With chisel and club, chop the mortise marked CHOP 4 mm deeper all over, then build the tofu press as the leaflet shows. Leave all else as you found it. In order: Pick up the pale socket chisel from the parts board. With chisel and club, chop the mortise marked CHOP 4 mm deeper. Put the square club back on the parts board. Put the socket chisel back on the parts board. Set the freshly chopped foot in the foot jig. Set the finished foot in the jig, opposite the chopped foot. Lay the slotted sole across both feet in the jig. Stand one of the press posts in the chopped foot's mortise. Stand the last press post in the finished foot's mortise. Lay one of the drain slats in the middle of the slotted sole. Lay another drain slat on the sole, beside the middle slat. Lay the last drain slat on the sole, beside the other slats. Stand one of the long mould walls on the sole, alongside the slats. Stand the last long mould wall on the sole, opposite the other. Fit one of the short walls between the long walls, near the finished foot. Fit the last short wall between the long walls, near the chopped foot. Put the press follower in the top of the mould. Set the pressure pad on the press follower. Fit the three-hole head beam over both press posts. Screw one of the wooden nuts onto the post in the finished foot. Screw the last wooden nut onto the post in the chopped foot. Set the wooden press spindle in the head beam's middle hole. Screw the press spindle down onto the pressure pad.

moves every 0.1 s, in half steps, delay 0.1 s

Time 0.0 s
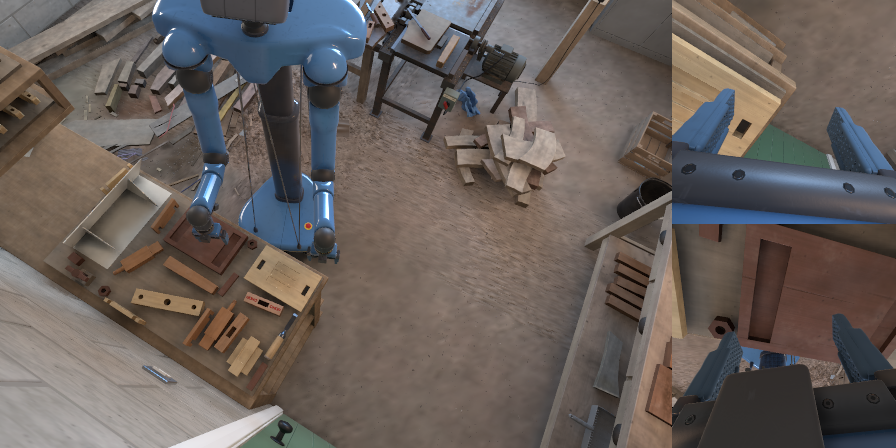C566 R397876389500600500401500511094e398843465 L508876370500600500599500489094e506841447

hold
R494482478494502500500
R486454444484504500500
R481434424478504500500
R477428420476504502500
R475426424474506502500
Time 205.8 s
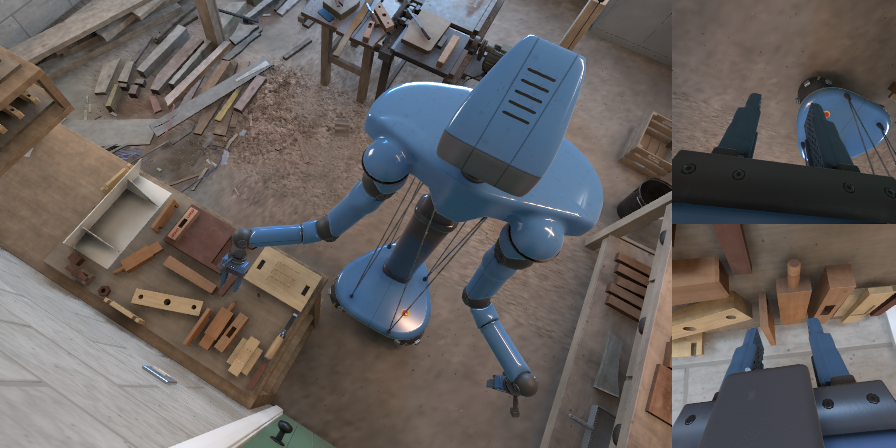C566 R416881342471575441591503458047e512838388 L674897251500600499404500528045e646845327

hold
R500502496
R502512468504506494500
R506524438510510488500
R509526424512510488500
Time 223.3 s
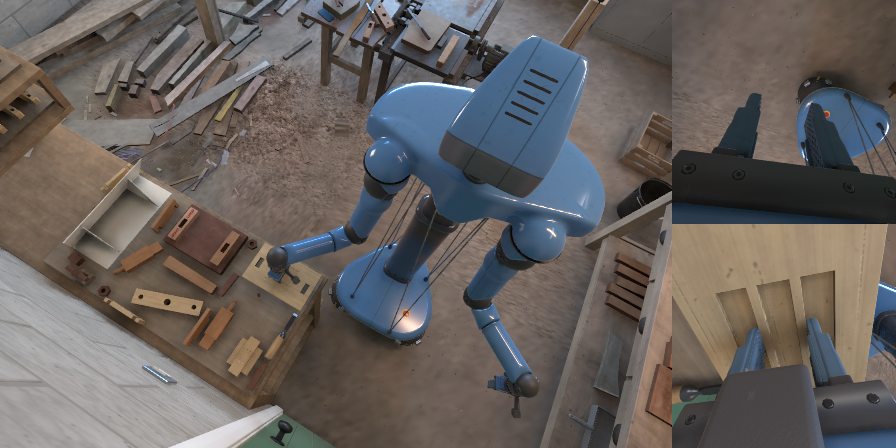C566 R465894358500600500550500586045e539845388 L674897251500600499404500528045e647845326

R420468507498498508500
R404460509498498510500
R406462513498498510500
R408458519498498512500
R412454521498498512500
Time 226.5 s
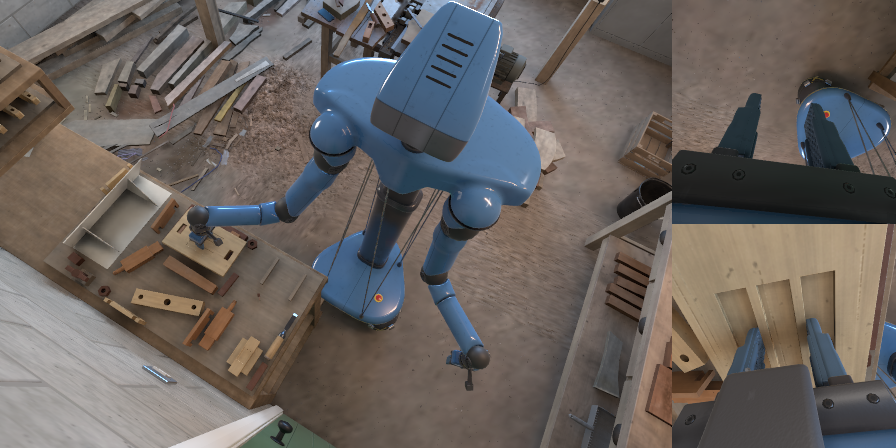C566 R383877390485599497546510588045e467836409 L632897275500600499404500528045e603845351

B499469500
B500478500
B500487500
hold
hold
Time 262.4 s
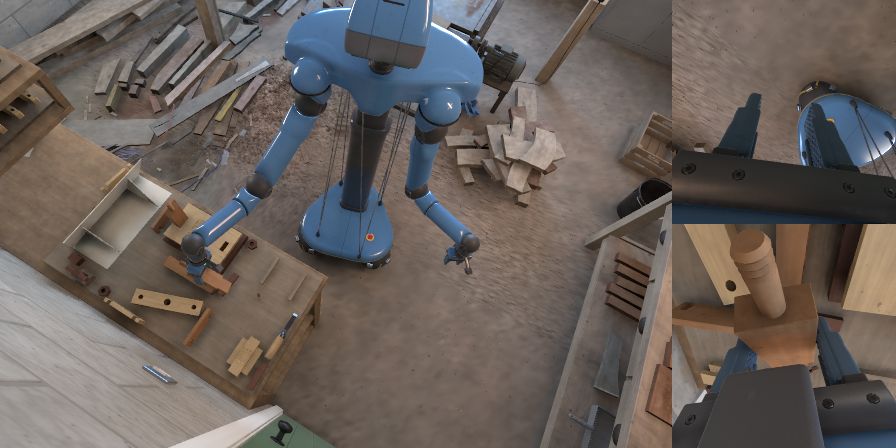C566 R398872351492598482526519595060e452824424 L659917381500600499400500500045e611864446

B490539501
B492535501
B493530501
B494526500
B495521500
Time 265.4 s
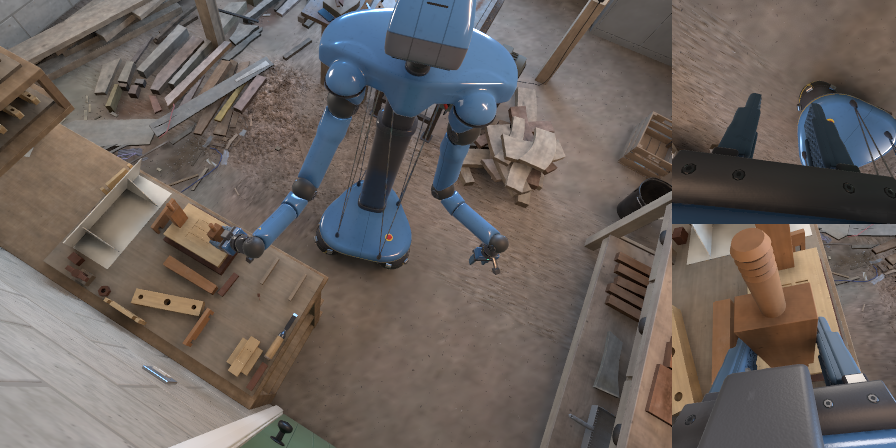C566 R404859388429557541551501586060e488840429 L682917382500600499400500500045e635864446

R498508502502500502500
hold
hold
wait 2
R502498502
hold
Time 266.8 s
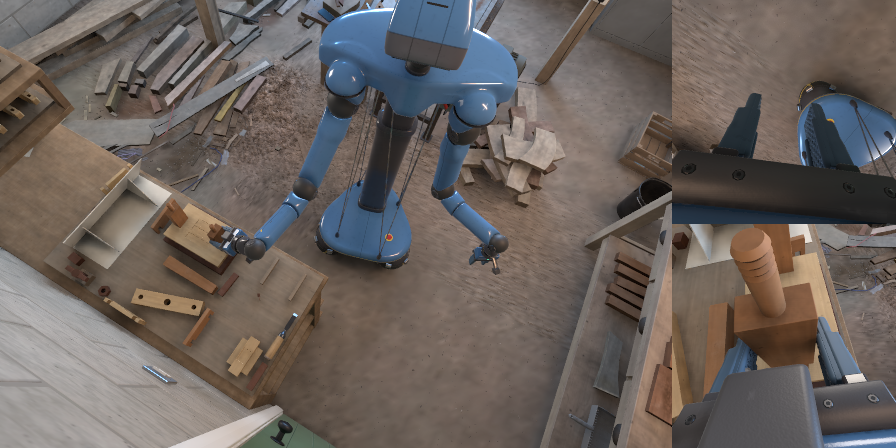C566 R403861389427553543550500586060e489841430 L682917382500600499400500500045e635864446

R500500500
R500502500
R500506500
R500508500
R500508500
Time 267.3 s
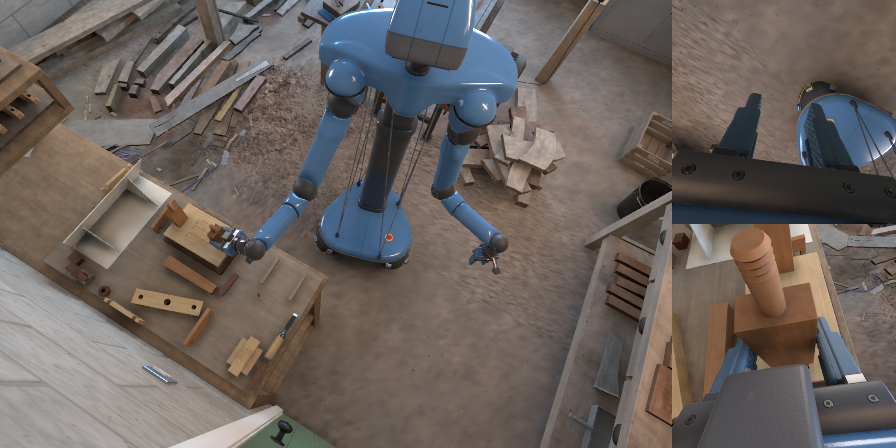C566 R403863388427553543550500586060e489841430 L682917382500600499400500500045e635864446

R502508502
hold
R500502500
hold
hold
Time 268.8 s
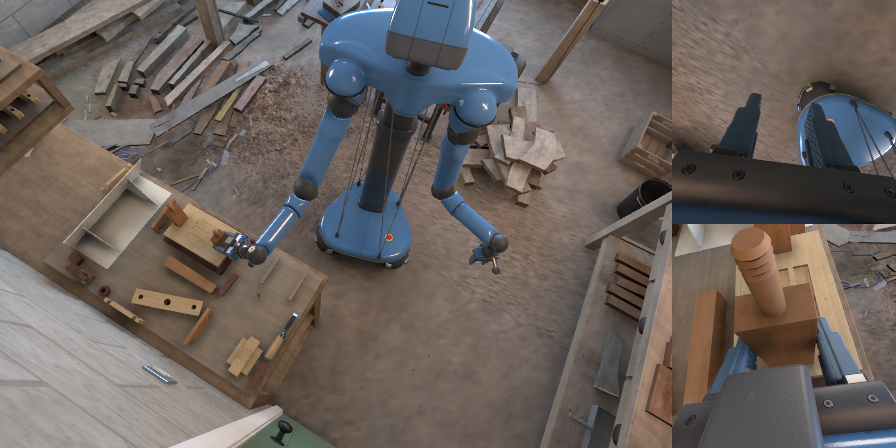C566 R403875388427553543550500586060e489841431 L682917382500600499400500500045e635864446

R500502502500500500512
hold
hold
hold
hold
hold
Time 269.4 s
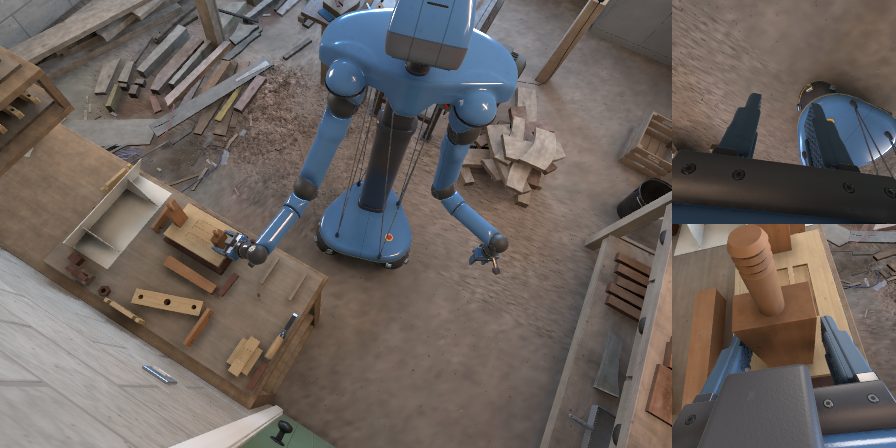C566 R403875389427553543550500587072e489841431 L682917382500600499400500500045e635864446

R508494496
R522484486
R532476480
R536472480
R534474482502500502500
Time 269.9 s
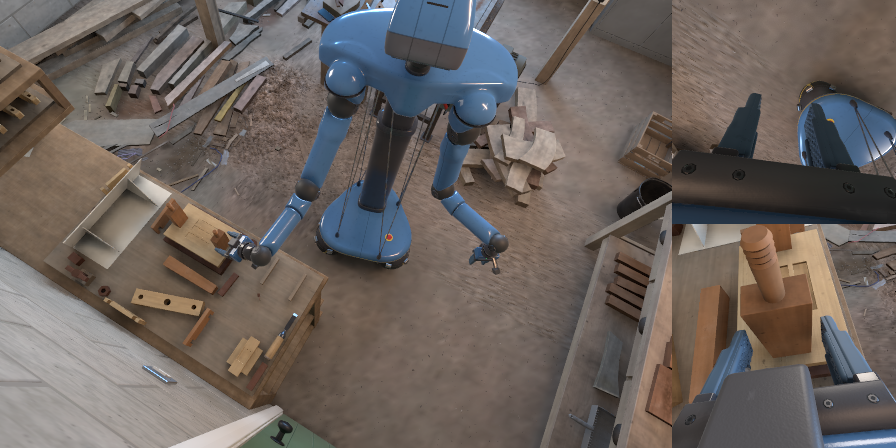C566 R408871386427553542550500587072e491842430 L682917382500600499400500500045e635864446

R532478482504500508500
R524486486508500514500
R512498492512500522500
R504506496516500528500
R504508498518500528500
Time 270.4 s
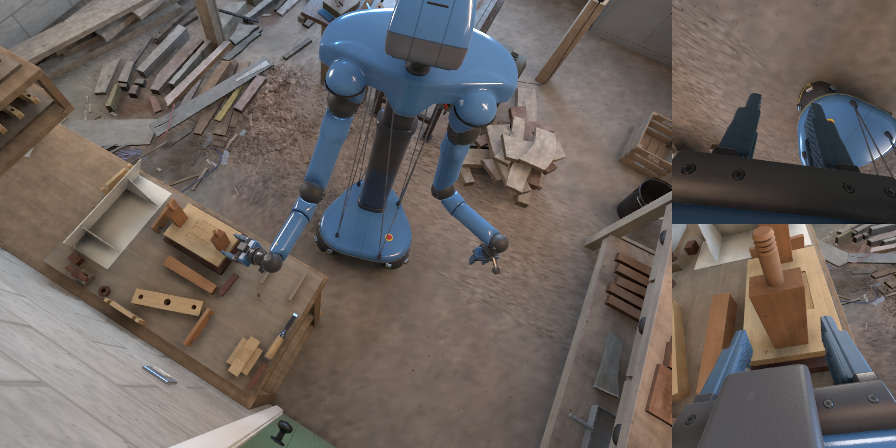C566 R415868382420540546550500587072e496841427 L682917382500600499400500500045e635864446

R502504498512500522500
hold
R502500502502500502500
hold
R500500500
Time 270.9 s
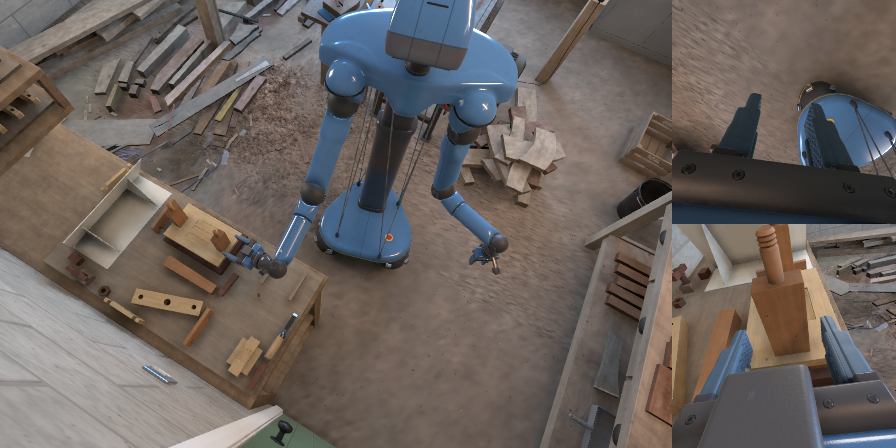C566 R415869382416525548550500587072e497840425 L682917382500600499400500500045e635864446

hold
hold
B501500500
B505501500
B510503500
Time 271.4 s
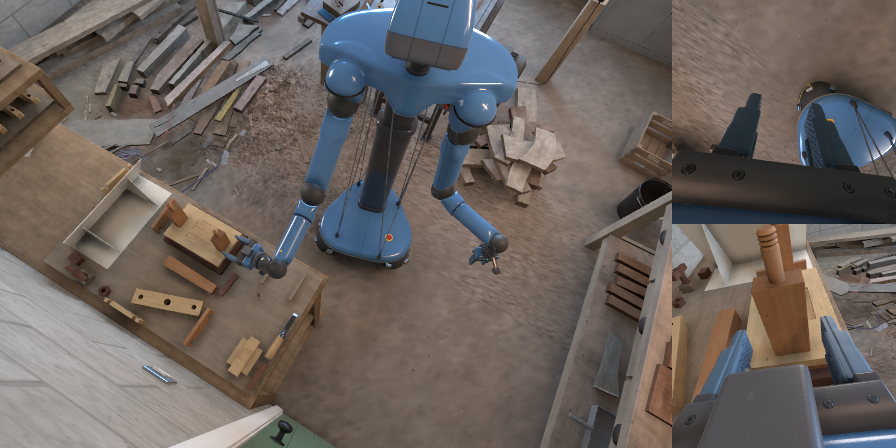C566 R415869381416526548550500587072e497840424 L682917381500600499400500500045e635864446

B515505500
B520507499
B525509499
B529510500
B531510500
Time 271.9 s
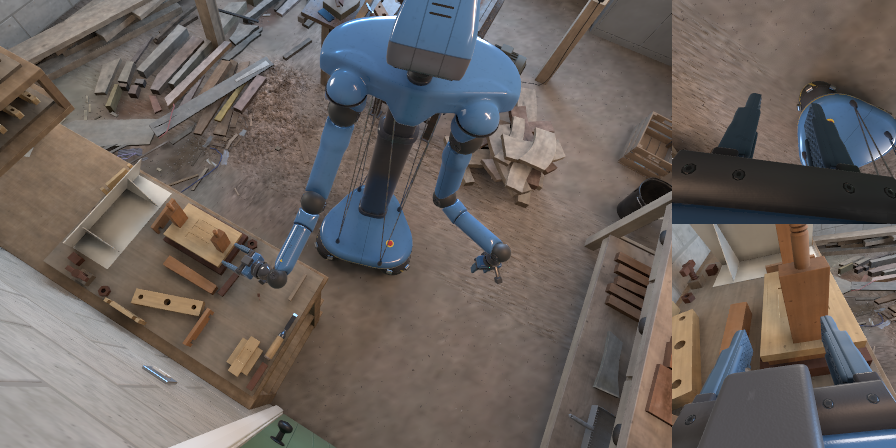C566 R416869371416526548550500587072e497840415 L683917370500600499400500500045e636864437

R500500500 B533511499
B534512499
B535512500
B536511500
B535511499
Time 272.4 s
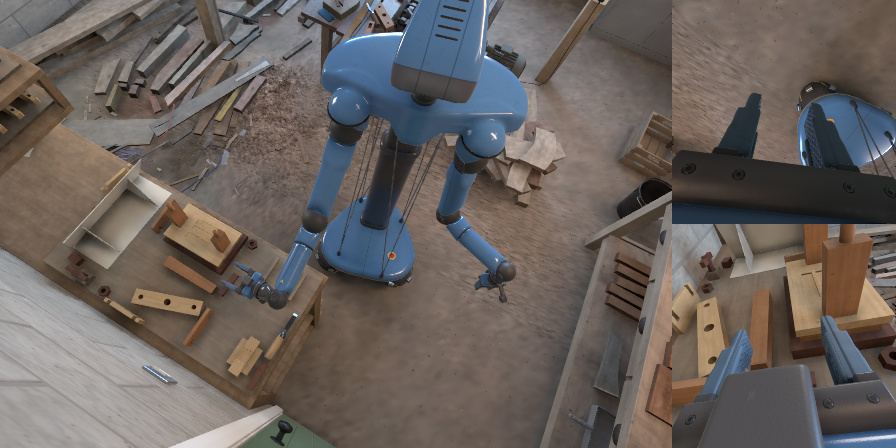C566 R417869351416526549550500586072e499840396 L685917350500600499400500500045e637864417

B532511499
B529510500
B527509500
B523508499
B518506499
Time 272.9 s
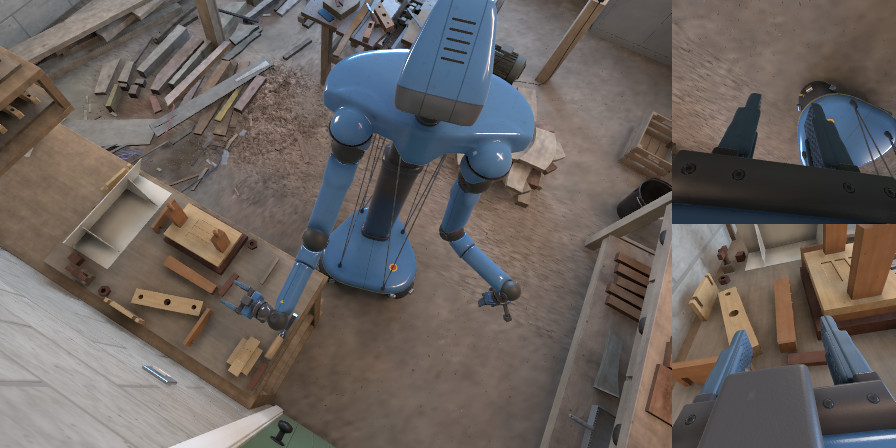C566 R418869333417526549551500586072e500840376 L686917331500600499400500500045e639864397

B513504500
B508503500
hold
hold
hold
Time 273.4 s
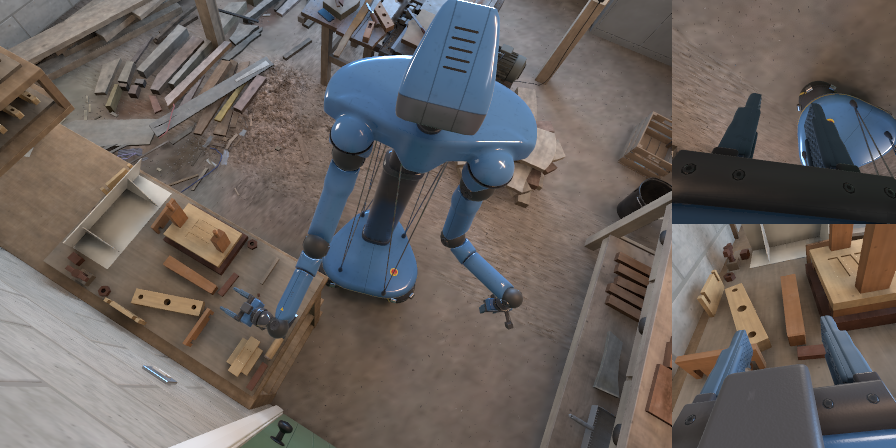C566 R419869329417526549551500586072e501840372 L686917327500600499400500500045e639864392

hold
hold
R498502500502500498480
R492512510506500486500
R486524522512500474500
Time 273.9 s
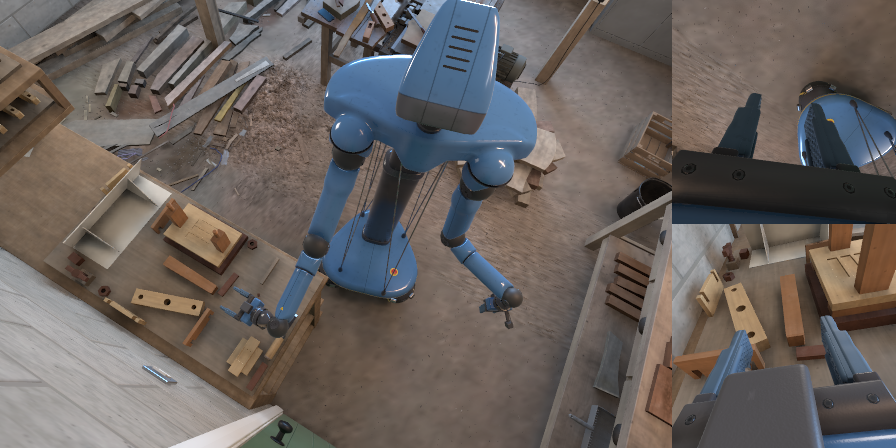C566 R418870330418528550551496586066e500840372 L686917327500600499400500500045e639864393

R484528526514500468500
R484528524514500466500
R486528522514498466500
R488528522514496466500
R490526522512496466500
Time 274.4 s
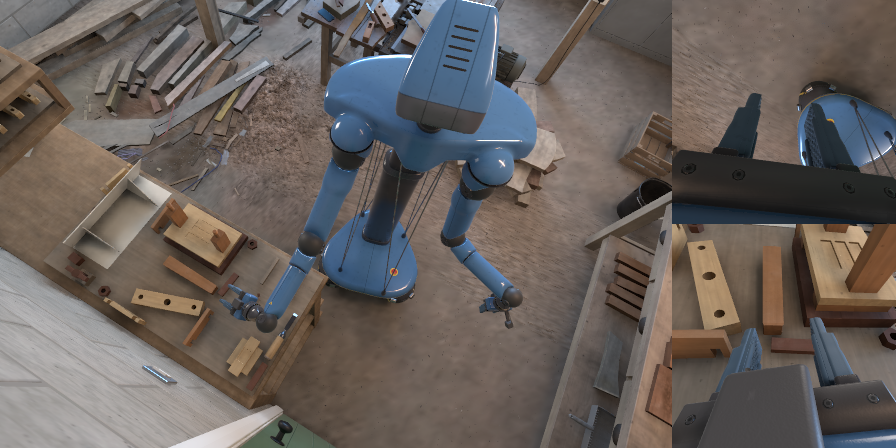C566 R414877336427543553545471585052e496839373 L686917328500600499400500500045e639864393

R490526522510496466500
R490526522510494466500
R490526520508492466500
R492524518506490466500
R494522518506490466500
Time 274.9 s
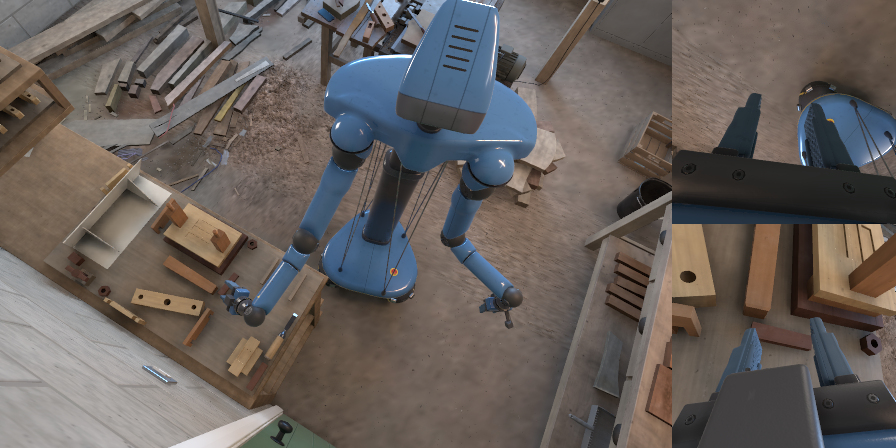C566 R411885342442561554525450583052e490838376 L686917328500600499400500500045e639864393

R494522516506490466500
R494520516504488468500
R496520514502486468500
R496520514502486466500
R496518512500486468500
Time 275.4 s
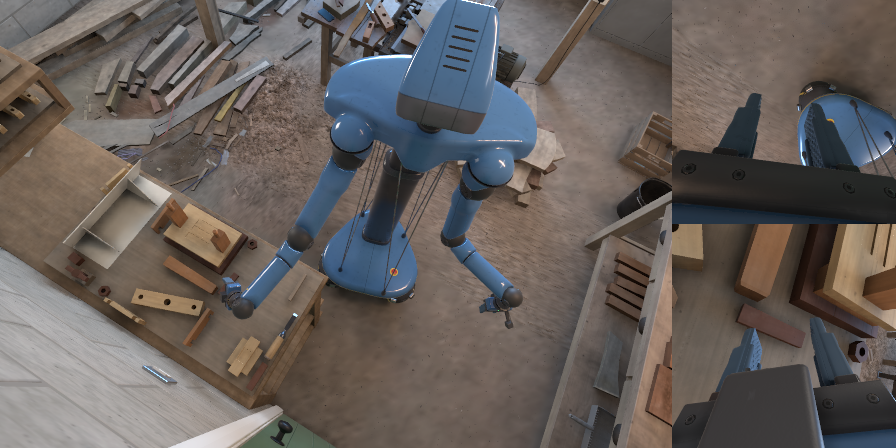C566 R410891346456574551500443582052e486837377 L686917328500600499400500500045e639864393

R498516512498484468500
R500516512498482468500
R498514510496482470500
R498512508494482470500
R498510508494480470500
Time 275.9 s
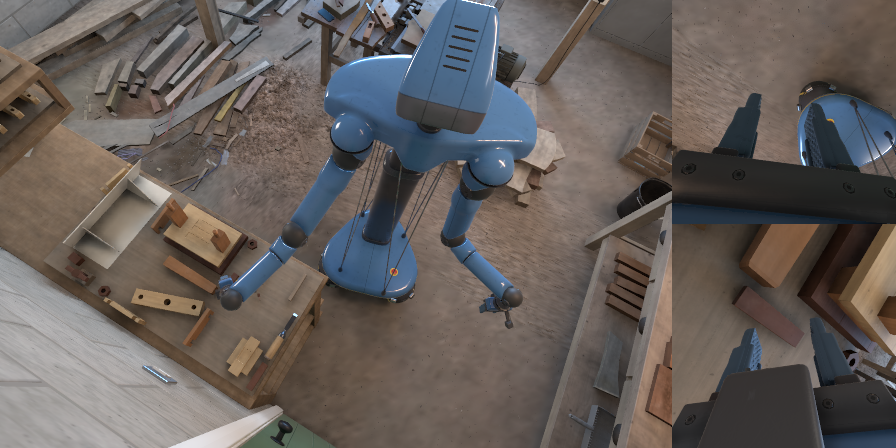C566 R409895349474587543467450581052e480835381 L686917328500600499400500500045e639864393

R498510508492480472500
R498508506490480474500
R498506504490478474500
R498504504488478474500
R498504504488478476500
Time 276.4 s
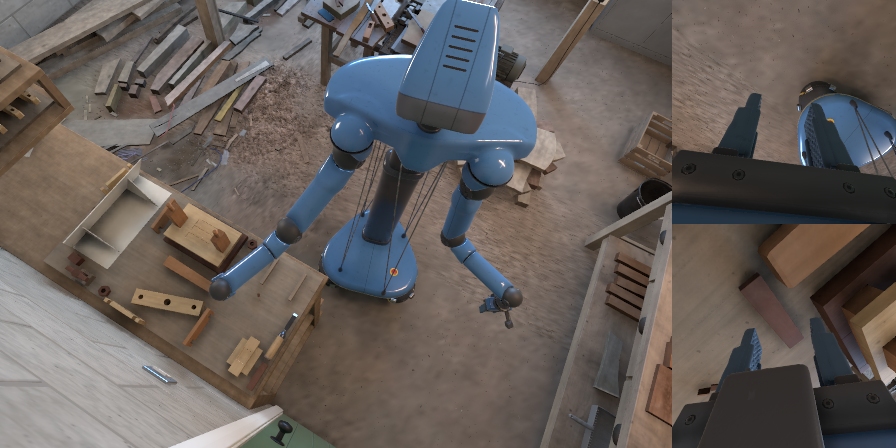C566 R409898350488594533443467575052e476834383 L686917328500600499400500500045e639864393

R498502502486476478500
R498500502484476478500
R498498502484476480500
R496496502482476480500
R496494500482476482500
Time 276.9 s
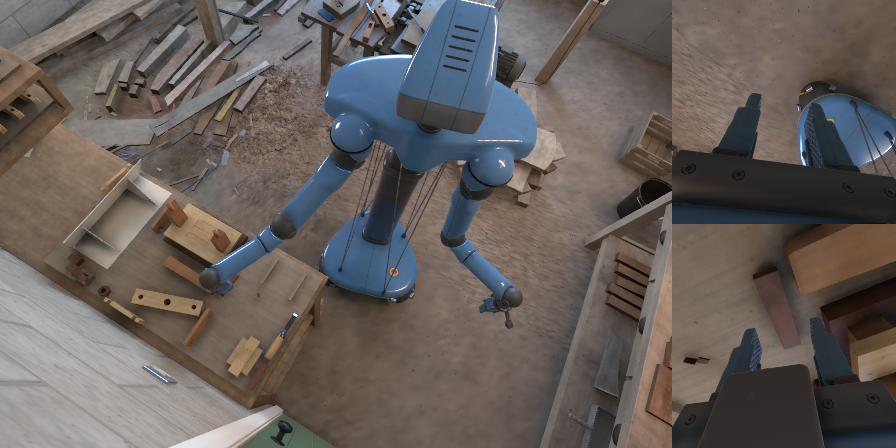C566 R408898351503598518422491562052e471833387 L686917328500600499400500500045e639864393

R498496500488486490500
hold
R500500500500500500500
R500500500
R502504502
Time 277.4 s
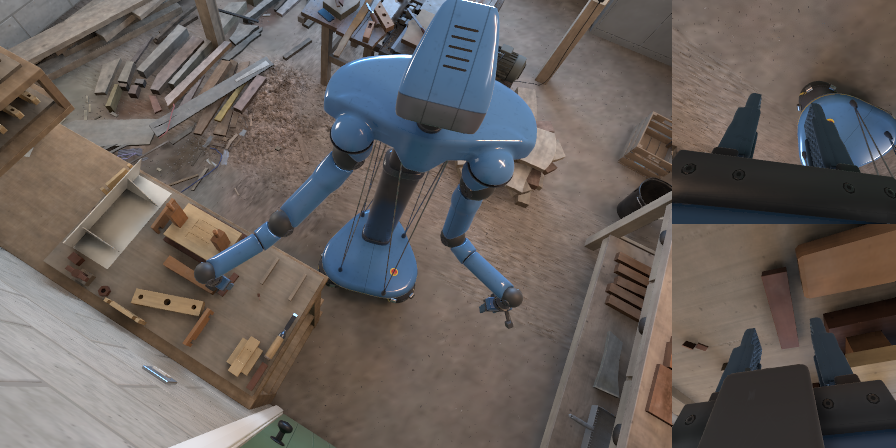C566 R408897351508599511417500556052e469832389 L686917327500600499400500500045e639864393

R504524504
R506542506
R506546506
R504538504
R500522502
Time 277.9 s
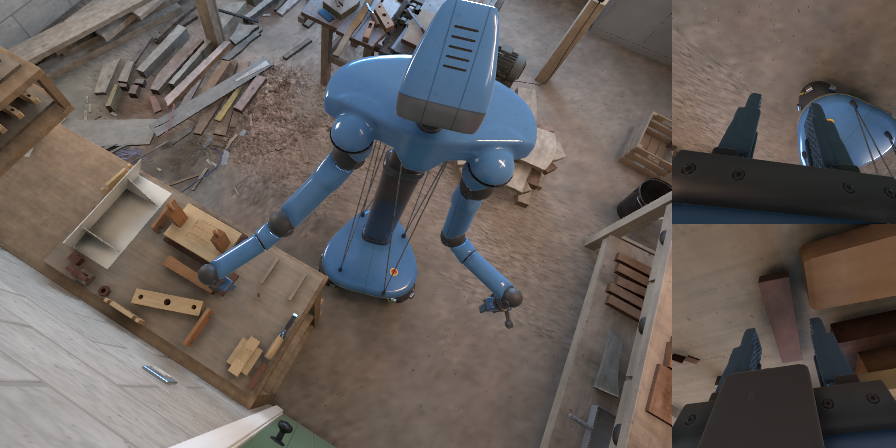C566 R409907352508599512417500556052e469832389 L686917328500600499400500500045e639864393

hold
hold
R502498500500500500460
R502500500500500500460
R500500500500500500460
hold
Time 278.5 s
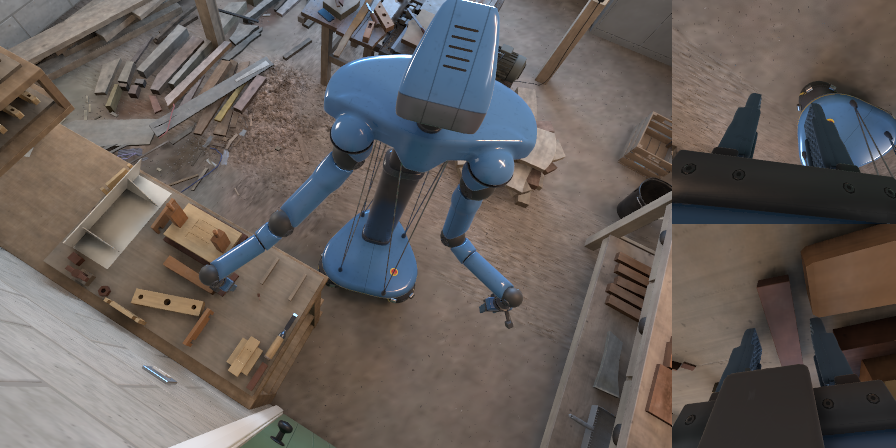C566 R409908352508599511417500556051e469832389 L686917328500600499400500500045e639864393

R500498500500500500460
R500498500500500500471
hold
R500500500
R500498500
R500484500
R500468500
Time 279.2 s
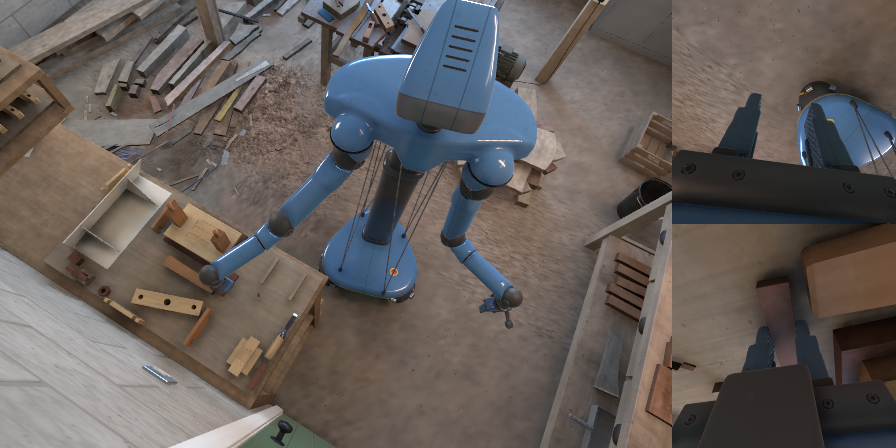C566 R409907352508599512417500556025e469832390 L686917328500600499400500500045e639864393

R500450500
R500440500
R502458502
hold
R500500500
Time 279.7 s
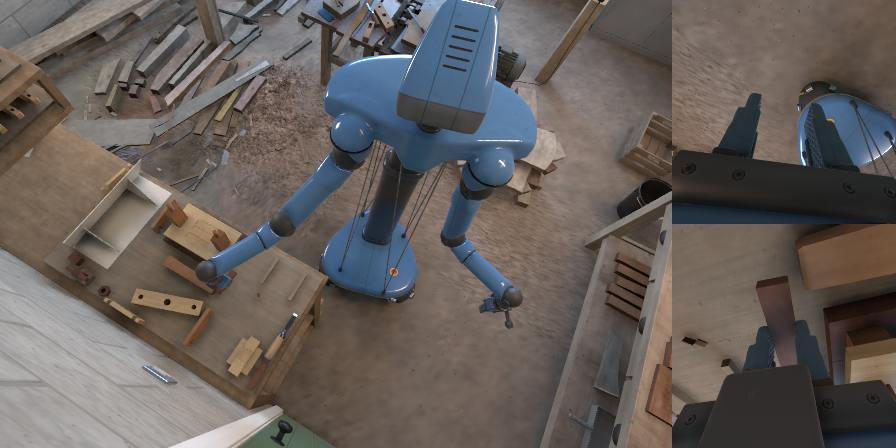C566 R409896352508599511417500556025e470834390 L686917328500600499400500500045e639864393

hold
R498494494500498502500
R494472466496488506500
R488452438490478510500
R480450446490472512500
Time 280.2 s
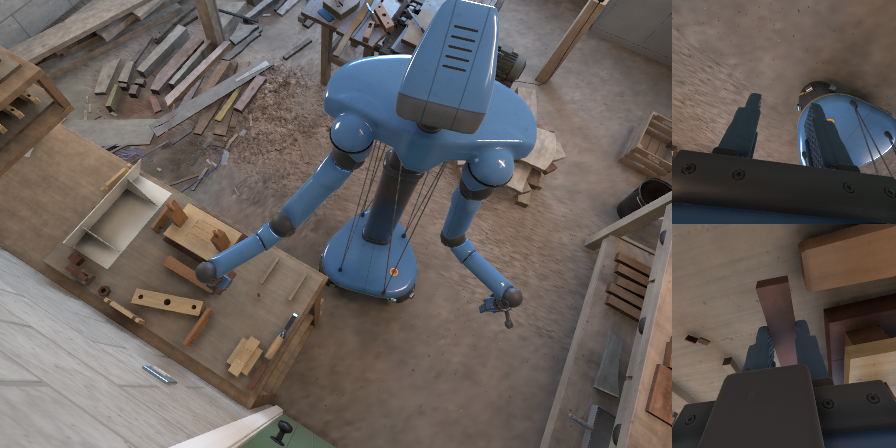C566 R408892347504599510414499551025e470832387 L686917328500600499400500500045e639864393

R474458472492468510500
R470466496494466508500
R468472512496466506500
R468480524498466504500
R468482530500464504500
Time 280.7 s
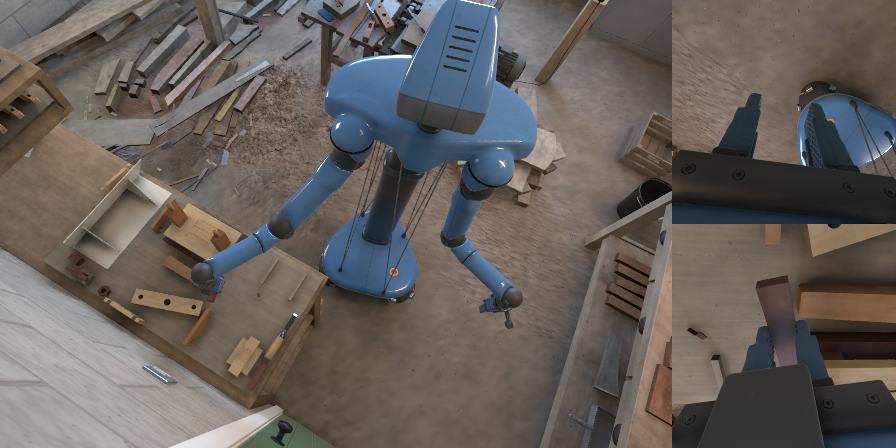C566 R400882343495600503403494522025e468830388 L686917328500600499400500500045e639864393

R470484534502464504500
R470484538502464504500
R470486542502464504500
R470486544504466504500
R470486546504466504500
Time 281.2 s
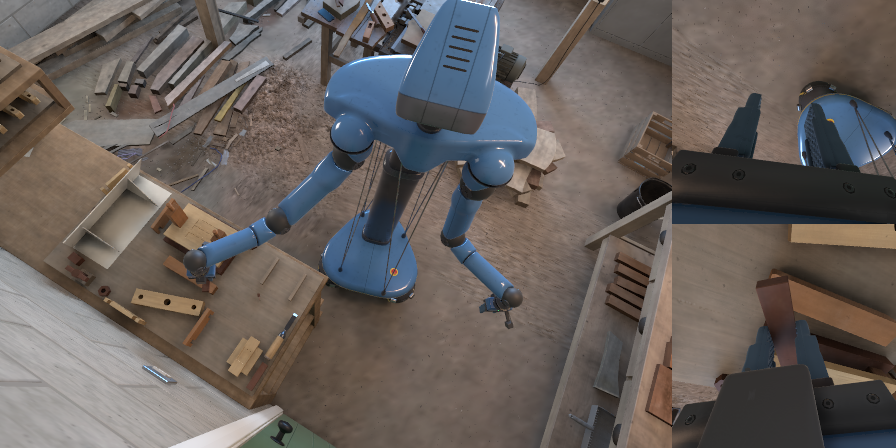C566 R393879352490600502401491491025e466831392 L686917327500600499400500500045e639864393

R472488548504464504500
R474490550506464504500
R476490552506466504500
R478492556506466502500
R480494558506464500500
